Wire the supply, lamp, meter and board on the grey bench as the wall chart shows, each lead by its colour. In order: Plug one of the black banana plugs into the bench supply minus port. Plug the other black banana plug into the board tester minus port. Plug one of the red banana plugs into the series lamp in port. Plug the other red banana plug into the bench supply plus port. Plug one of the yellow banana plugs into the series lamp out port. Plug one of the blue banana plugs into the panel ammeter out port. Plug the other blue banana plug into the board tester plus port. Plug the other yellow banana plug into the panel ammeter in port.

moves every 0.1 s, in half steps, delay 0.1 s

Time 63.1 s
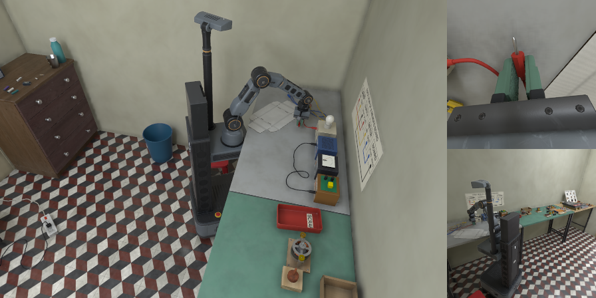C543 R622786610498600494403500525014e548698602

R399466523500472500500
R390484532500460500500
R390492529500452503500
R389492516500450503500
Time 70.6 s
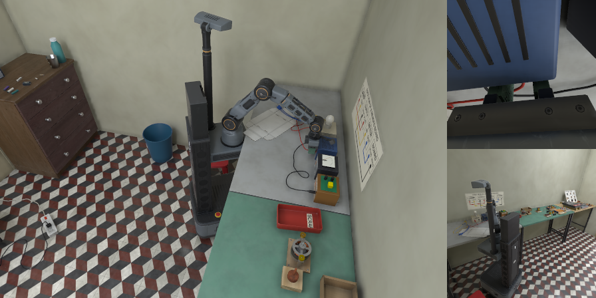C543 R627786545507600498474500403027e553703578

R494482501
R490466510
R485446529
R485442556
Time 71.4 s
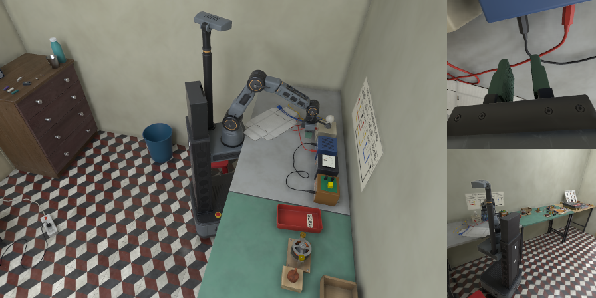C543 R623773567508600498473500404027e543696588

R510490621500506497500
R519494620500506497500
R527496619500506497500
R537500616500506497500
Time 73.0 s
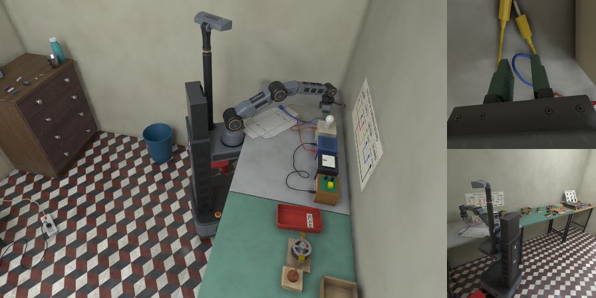C543 R668781621514599494461500408027e577725609

hold
hold
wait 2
R503500500
hold
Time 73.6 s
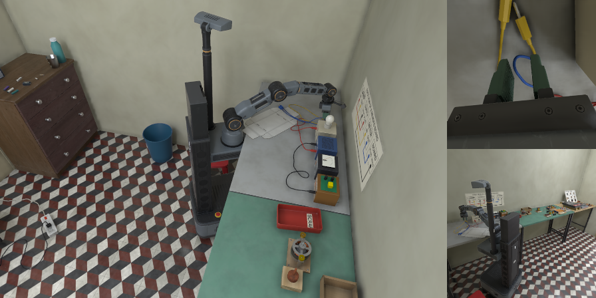C543 R668781621514599494461500408027e578726609

hold
hold
R504504495502496501496
R511512489502492501500
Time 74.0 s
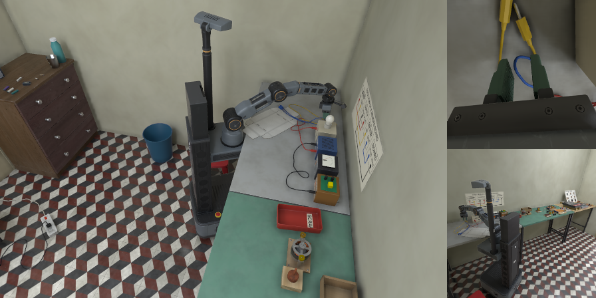C543 R668781621514599494461500408027e578726609

R521526479502480504500
R526536472502468507500
R521546476502472507500
R511548486501480506500
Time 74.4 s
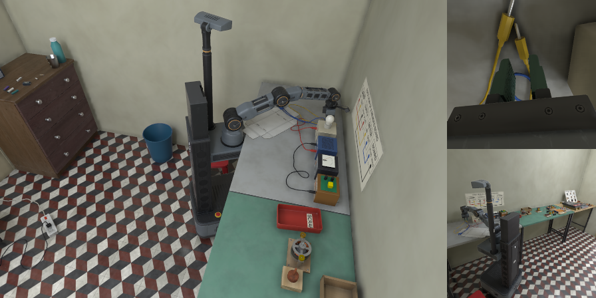C543 R673788616511599498477500403023e583733607

R505538494500490503500
R501524498
R500512500
hold
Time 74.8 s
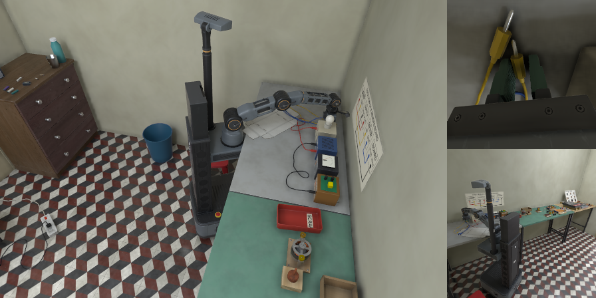C543 R674795615509600498484500401023e585739606

hold
hold
R500502500500500500478
hold
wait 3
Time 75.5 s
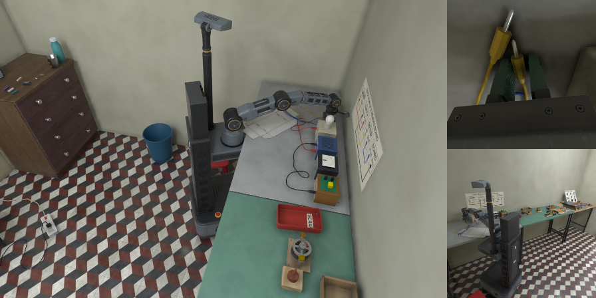C543 R674795615509600499484500401022e585739606

hold
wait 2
R497496500
R493486502
R484466508
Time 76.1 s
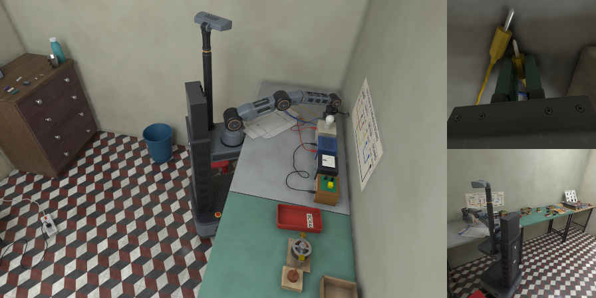C543 R673795615509600499484500401014e585739606

R471446511
R453436515
R435436519500502500500
R417448522500504500500
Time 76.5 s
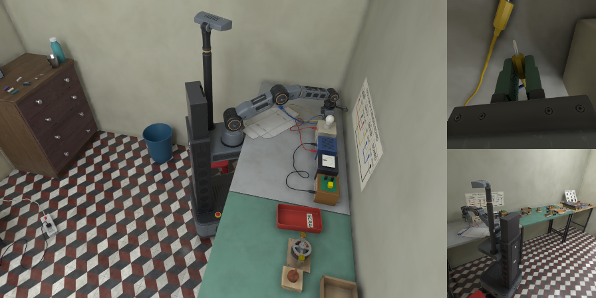C543 R667785617510600499484500401014e579727606

R406466524500504500500
R402480516500504500500
R399486503500504500500
R404492477500506500500
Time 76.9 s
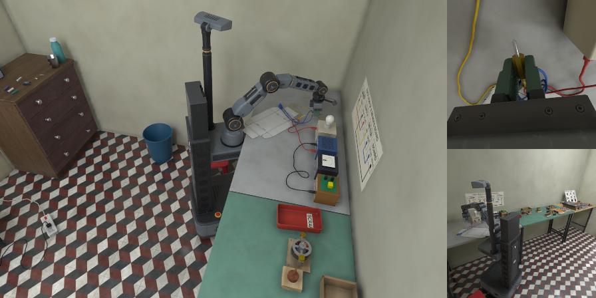C543 R647776622511599498481500402014e562707607

R419498448
R438504423500504500500
R458506407498506499500
R471510403
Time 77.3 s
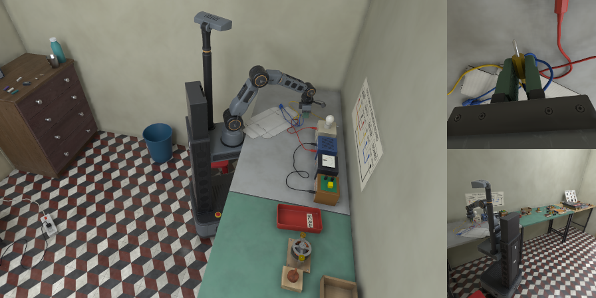C543 R630776612512599498478501403014e545696602

R480516401499504502500
R494526412
R515538431
R526542457498500499500
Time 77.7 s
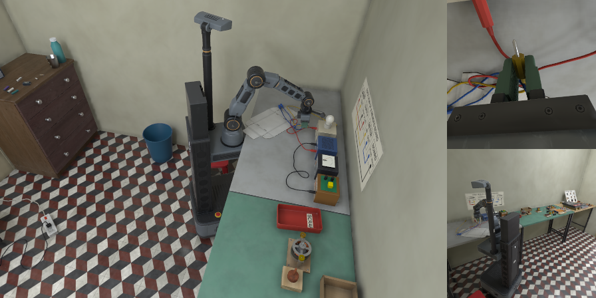C543 R625779591512599497475501403014e542695596

R524532478
R516516492
hold
hold
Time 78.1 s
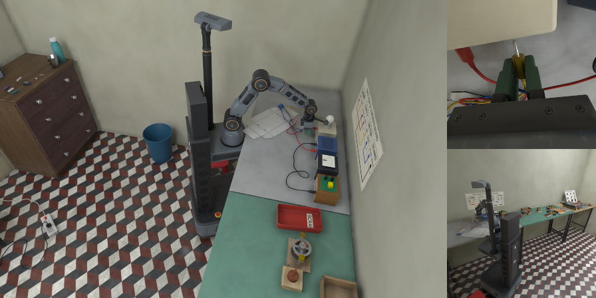C543 R630786584512599497475500403014e549698593

hold
hold
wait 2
R503500500
R507500498
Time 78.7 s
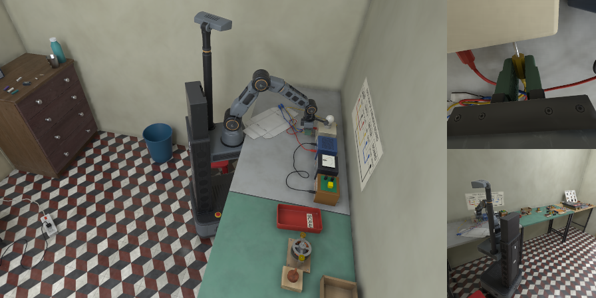C543 R630786585513599497475500403014e549698593

R510500497
R510500497
R510500497
R510500497
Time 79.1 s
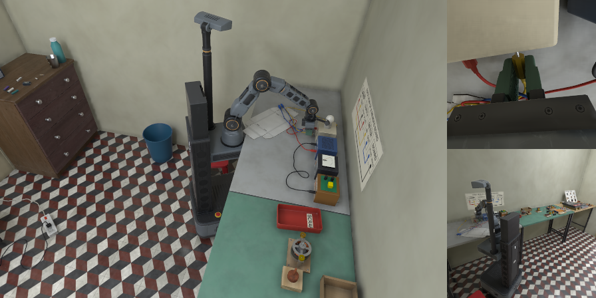C543 R632786584513599497475500403014e550699593

R511500499
R510500497
R510498497
R510498497
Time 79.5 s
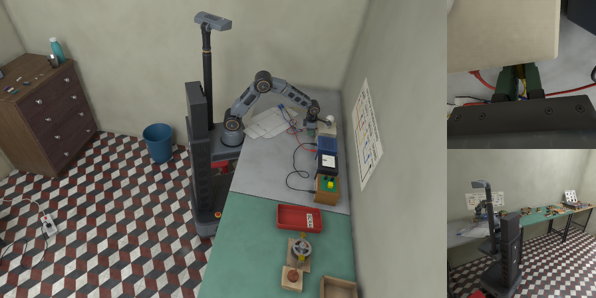C543 R634786584512599497474500403014e552700593

hold
hold
R507496498
R512496497500500497500
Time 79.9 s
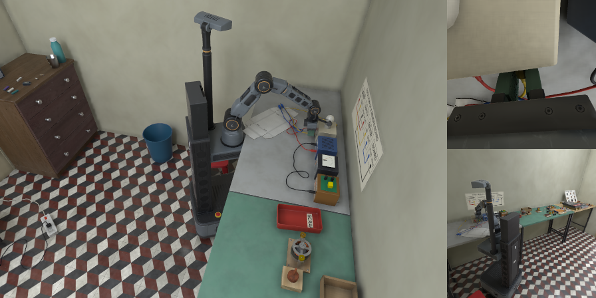C543 R635786583512599497474500403014e553701593

R516496495499500494500
R516494495
R515494497498500496500
R519494495498500493500
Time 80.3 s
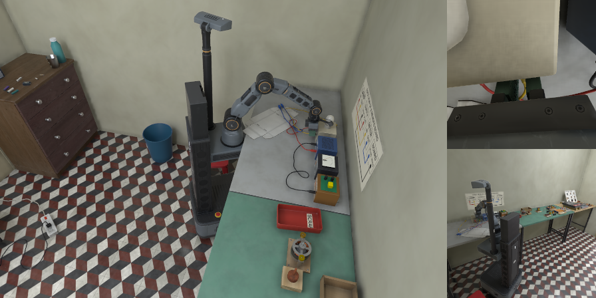C543 R637786583512599497474500403014e554701592

R522492494
R521492496
R521492496499500492500
hold
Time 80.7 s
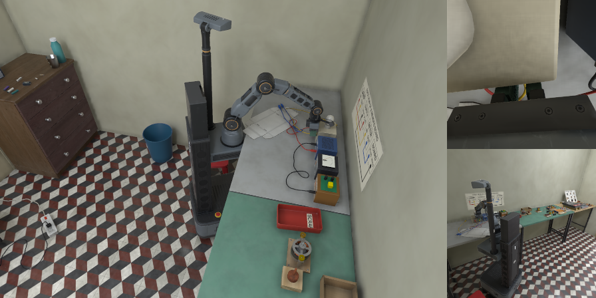C543 R638786582512599497474500403014e556702592

hold
R508494499498500496500
R499496502500500500500
R497498500
R497498500
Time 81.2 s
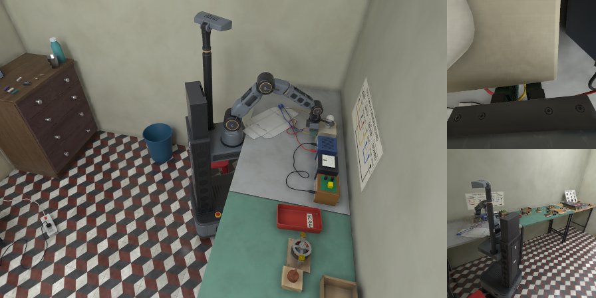C543 R638786582512599496474500403014e555702592

hold
hold
R497498500500500500513
hold
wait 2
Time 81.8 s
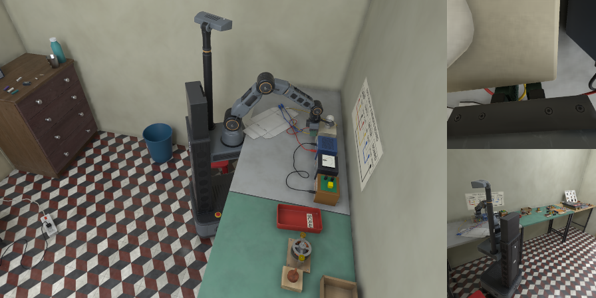C543 R638786582512599497474500403014e555702592

hold
hold
R497494500
R494482501
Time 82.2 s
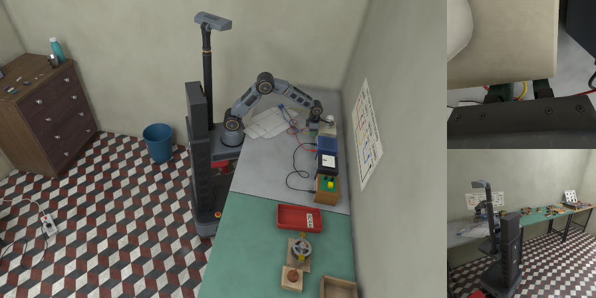C543 R637786583512599497474500403027e555702592

R486464512
R477448530
R468454559500490500500
R463480588499472502500
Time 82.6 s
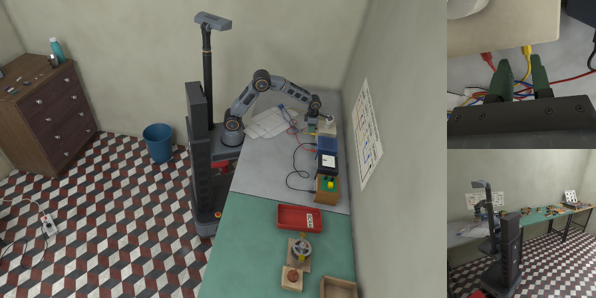C543 R633777587513599497475500403027e550699594

R464500603500452503500
R464506603502432504500
R463506600500420503500
R465506599500416503500
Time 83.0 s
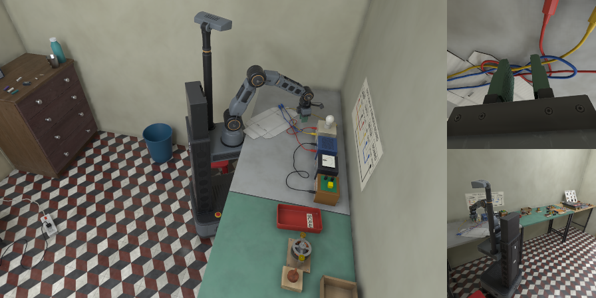C543 R626777607512599501509500400027e543695600

R466506600500414503500
R466506597500416503500
R466506597500416503500
R466506597499416502500
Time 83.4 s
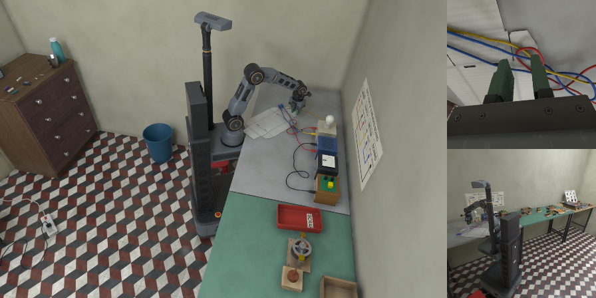C543 R617778631507600507573500431027e540695605

R466506597499416502500
R463508598499416502500
R466506594499428502500
R469506590499448502500
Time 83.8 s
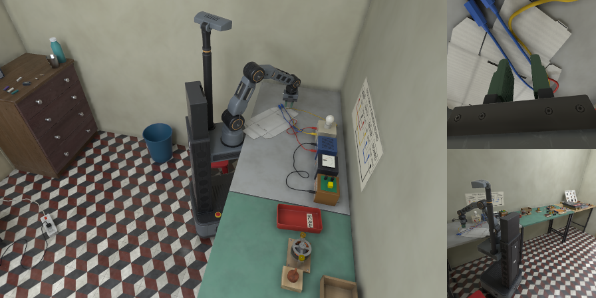C543 R609780653501600507599500488027e541696611

R475504572500468500500
R484504548502486501500
R492500524
R497500508500500500500
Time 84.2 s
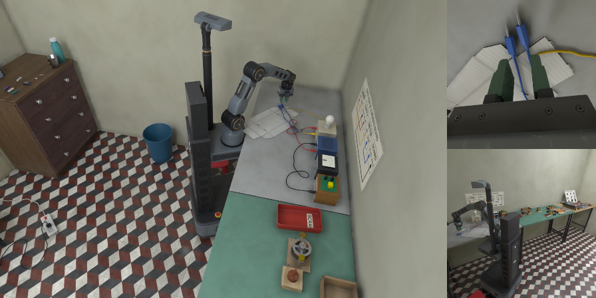C543 R604780667499600507600500509027e542698618

R499500502
hold
hold
R497506498500502500496
R492514497
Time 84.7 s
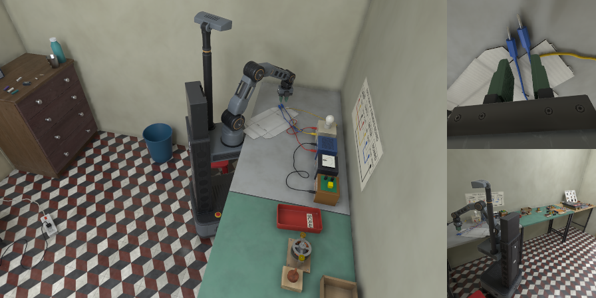C543 R604780667499600507600500509027e542698618

R486528495500502500500
R482540494500504500500
R484548495500504500500
R487548497
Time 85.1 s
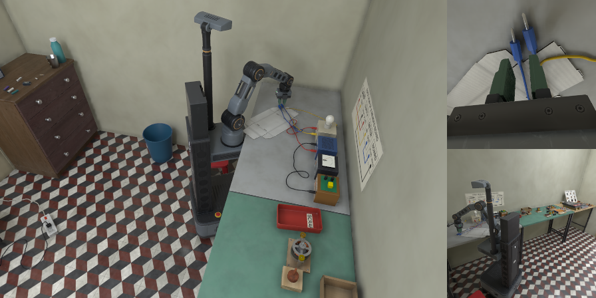C543 R601786666500600507600500507023e541698618

R494536498
R498520499
R500516500
hold
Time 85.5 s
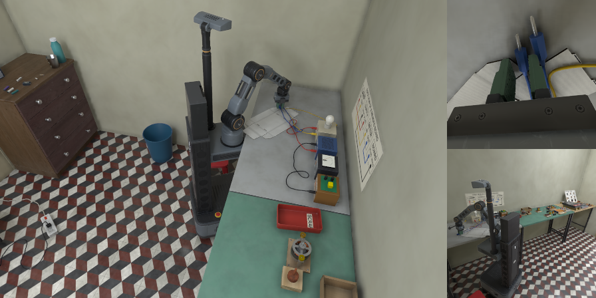C543 R599793666500600507600499506022e542698619

hold
R501506498
R501500496
R503498490
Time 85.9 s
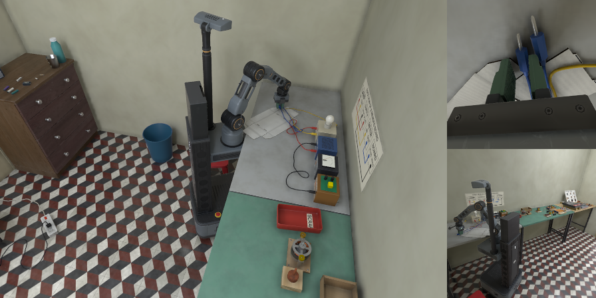C543 R599793666500600507600499506022e542698619

R503500482499502502500
R501506488
R500512497
R500510507
